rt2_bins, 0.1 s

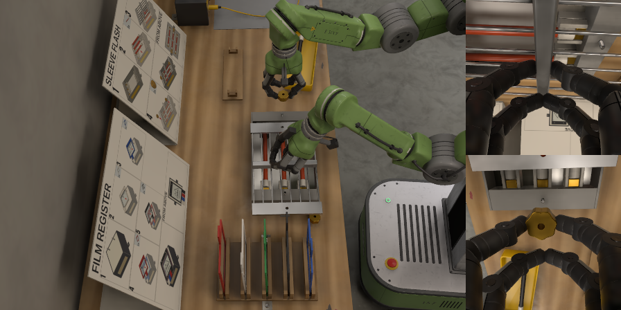R 556 -26 140, 0 0 -100, 100 9 0, 21, tips 18 -20 146, 18 17 146, -18 7 142, -18 -5 142. L 552 178 105, 47 4 -88, -9 100 0, 8, tips 18 12 146, 18 -12 147, -18 -5 143, -18 5 143. Base. Camera 540 963 1349, 9 -54 -84, -99 -9 -4

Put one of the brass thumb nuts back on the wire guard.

0 128 128 128 128 128 128 242 128 128 128 128 128 128 128 128 128 128 128 128 128 120 126 126 127 128 255 128 128 128 128 128 128 128 128 128 128 128 128 128 128 128
